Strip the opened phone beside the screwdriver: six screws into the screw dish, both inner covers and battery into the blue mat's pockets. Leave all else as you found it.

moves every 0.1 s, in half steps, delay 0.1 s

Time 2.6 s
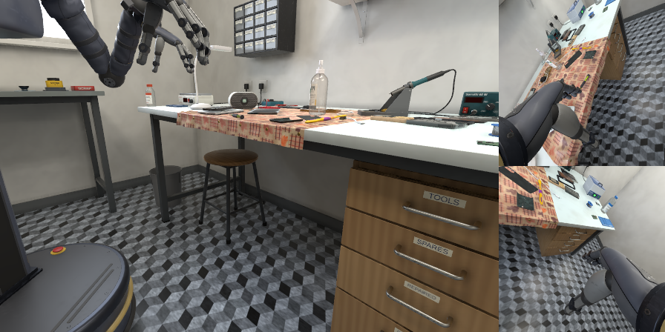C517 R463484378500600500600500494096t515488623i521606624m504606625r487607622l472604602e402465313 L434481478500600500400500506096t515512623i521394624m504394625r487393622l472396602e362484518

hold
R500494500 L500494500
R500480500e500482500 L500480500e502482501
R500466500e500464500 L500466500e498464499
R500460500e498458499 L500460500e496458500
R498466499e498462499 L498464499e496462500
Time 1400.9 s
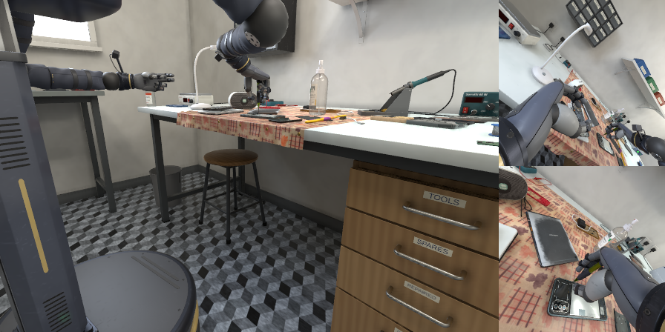C517 R507508495514598512585482549023t515528624i524566625m507566625r490540566l478539559e507465398 L414486527594500467467500406035t515478624i524428625m506428625r490460566l478461559e316483455

R498520499497560501500
R499520497497540501500
hold
hold
R502520497496502502500
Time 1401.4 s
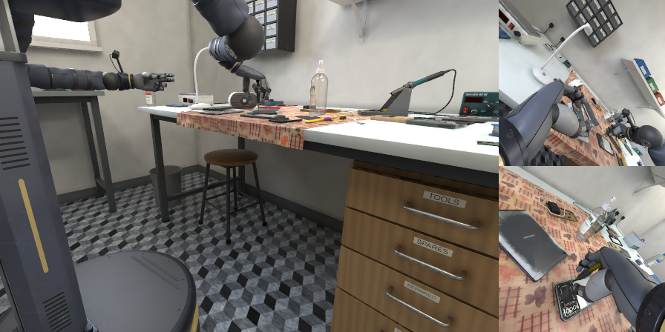C517 R506508496517598506597482514023t515528624i524566625m507566625r490540566l478539559e496470411 L414486528594500467467500406035t515478624i524428625m506428625r490460566l478461559e316483455

hold
hold
hold
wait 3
Rt500503500i500495500m500496500
hold
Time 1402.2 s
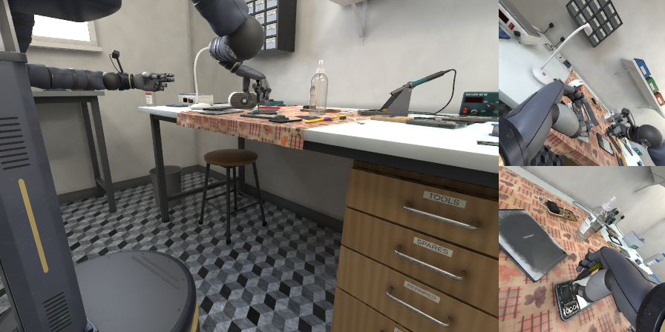C517 R506508496517598505598482513023t515528624i524566625m507566625r490540566l478539559e496470412 L414486527594500467467500406035t515478624i524428625m506428625r490460566l478461559e316483455

Ri500495500m500496500
Rt500503500i500495500m500496500
Ri500495500m500496500
Rt500503500i500496500m500496500
Rt500503501i500497500m500496501
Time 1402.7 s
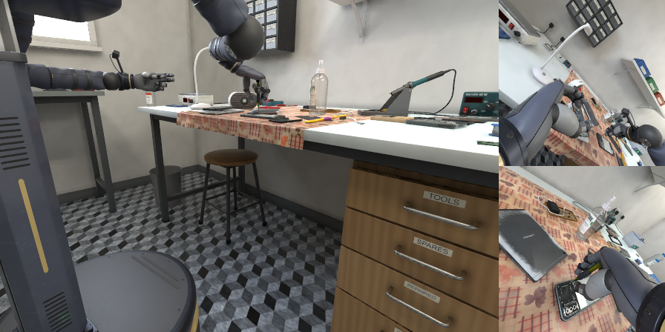C517 R506508496517598505598482513011t515532624i524558626m507559625r490540566l478539559e496470412 L414486527594500467467500406035t515478624i524428625m506428625r490460566l478461559e316483455

Ri500500499m500499500
Rt500504501m500501500
Rt500502499i499497499m500497499
R500520496497496501500t501508497i499493499m499494498r500500498l501500499e506498494
R500520496497492501500t502515494i498490497m499490496r500500497l501500497
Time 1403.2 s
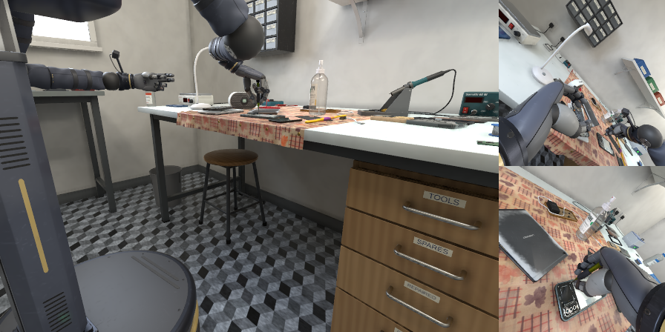C517 R506508496517598505597482513007t515536625i524557625m507558626r490540566l478539559e496470412 L414486527594500467467500406035t515478624i524428625m506428625r490460566l478461559e316483455

R500520496498488503500t502518493i498489496m499490495
R500520496498482503500r500500497
R500520496497478501500t502518493i497489496m500491496r500500497l500500498
R499520494497474501500l500500498
R502520494498468503500r500500497l500501498
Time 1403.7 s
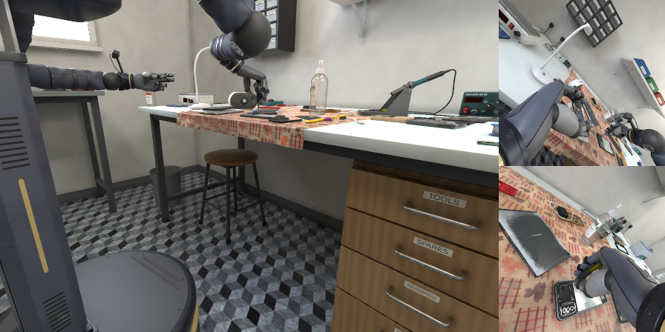C517 R506508495517598508594481529003t515537624i524555625m506556625r490540561l479540556e499469408 L414486527594500467467500406035t515478624i524428625m506428625r490460566l478461559e316483455

R502520494498464503500t501516494i498490496l501501498
R502520494496462502500t501515494m499492496r500501497l500501498
R500520493496458502500t501514495i498491497l500501498
R502520494497458501500t501512496i498492497m499493497r500501498l500501498e533478457
R502520494497458501500
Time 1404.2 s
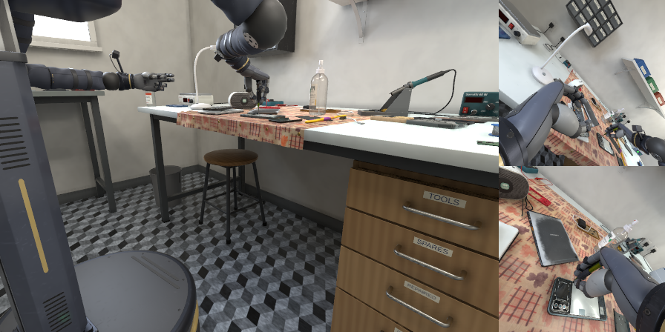C517 R506508495513598513578482560003t515537624i524555626m506556625r490541558l478541552e506466398 L414486528594500467467500406035t515478624i524428625m506428625r490460566l478461559e316483455

R503520492498456503500t501511496m500494497r499501499
R503520492498456503500i498493497
R503520492497458501500r500501499
R503520495497458501500t500510496r500501499l500500499
R503520495496458502500t500512496i497492497
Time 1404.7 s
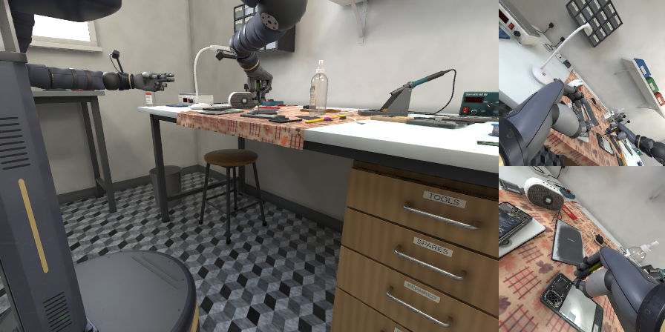C517 R507508495508598517548481586003t515537624i525555625m506555625r490542556l478542551e514459389 L414486527594500467467500406035t515478624i524428625m506428625r490460566l478461559e316483455

R504520493496458502500t500513496m500493497
R504520493496458502500t501515494i497491496m500492496
R503520495496458502500i498490496e524456499
R503520495496456502500t500514495
R504520493496456502500
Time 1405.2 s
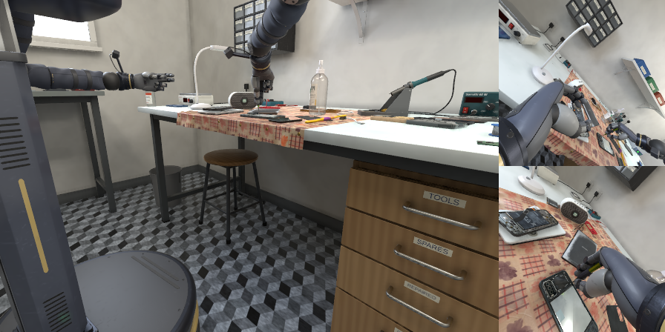C517 R507508495500598518510482598003t515537623i524554625m506555625r490543556l478542551e521448386 L414486527594500467467500406035t515478624i524428625m506428625r490460566l478461559e316483455

R503520495497460501500
R503520495497462501500
R504520493497462501500i497492497m500492497
R506520494496460500500t500513496m500493497
R505520496494458501500t500512496
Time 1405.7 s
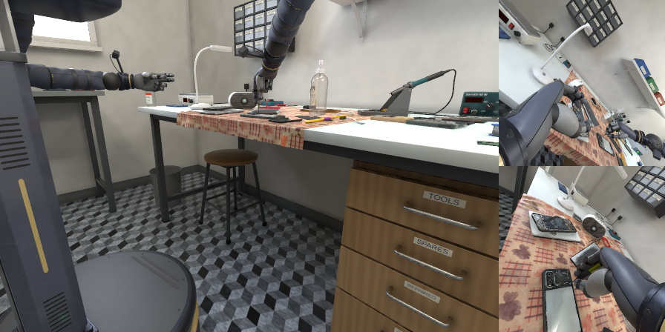C517 R508508494494598517473482595003t515537624i524555625m507556625r490543556l478542551e525437390 L414486528594500467467500406035t515478624i524428625m506428625r490460566l478461559e316483455

R505520496496460502500t500510497m499493497
R503520495499462502500t500509497i498492497m499494497
R502520497498464499500t500508497
R502520497497468498500t500507498m500495498
R502520497497474501500t500508498
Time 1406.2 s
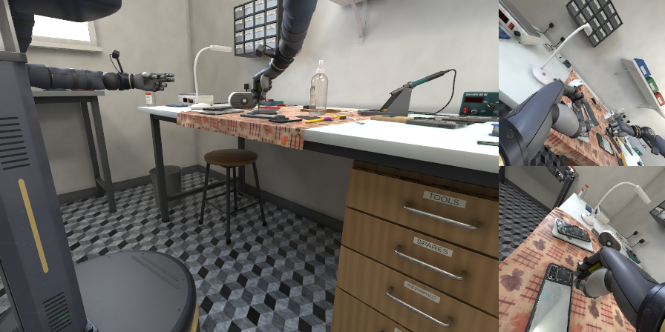C517 R508508495489598514442482579003t515537624i524555625m506555625r490543556l478542551e522442395 L414486527594500467467500406035t515478624i524428625m506428625r490460566l478461559e316483455

R504520498497478501500t500510497
R502520497497482501500t500510497
R502520497498488499500t499508498i498493498
Rt499507498i498494498m500496498
R502520497496498500500t500506498
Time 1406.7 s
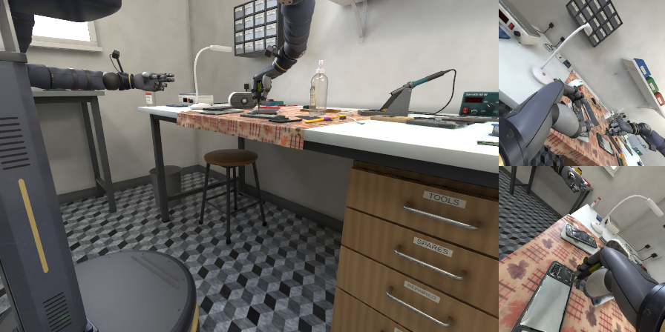C517 R508508495486598512430482569003t515536624i524554626m506555625r490543556l478542551e520444401 L414486527594500467467500406035t515478624i524428625m506428625r490460566l478461559e316483456

Rt500505498i499495498m500497498
Rt500503499i499496499m500497499r500500501l500500501
Rt500505499r500500502l501500502
Rt500508498i498494498m500496499r500500501
Rt500506498i499496498m500497498l501500500
Rt500501499i500499499m500499499r500500499l500500499
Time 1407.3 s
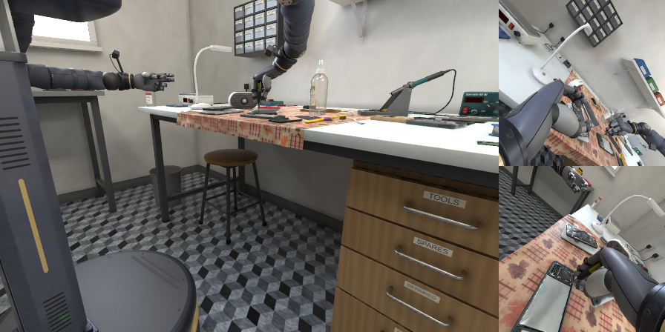C517 R508508495486598511430482569004t515536624i524555626m506556625r490543557l479542552e520444401 L414486527594500467467500406035t515478624i524428625m506428625r490460566l478461559e316483455

Rt500498500i500501500m500501500l499500499
Rt500497500i500503500m500503500
Rt500496500i500504500m500504500
Rt500495500i500507500m500506500r500500501l501500501
Rt500494500i500509500m500508500r500499504l501499503
Rt500496500
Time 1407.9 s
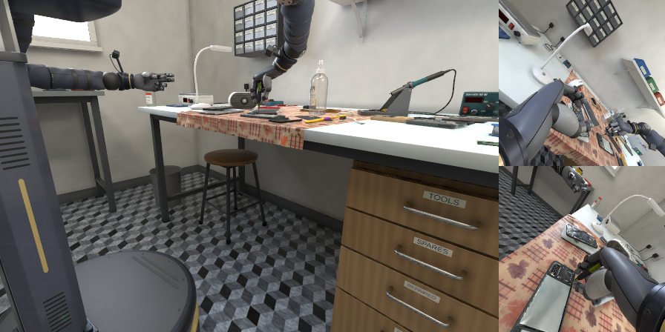C517 R508508495486598511430482569015t515531624i524561626m506561625r490542557l478541552e520444401 L414486527594500467467500406035t515478624i524428625m506428625r490460566l478461559e316483455

Ri499503500r500497504l500499504
Rm500501500r500498504l500500503
R500520496498504499500l500500503
R500520496498522499500r500500502
R500520496497540501500r500500502l500500502e512492463
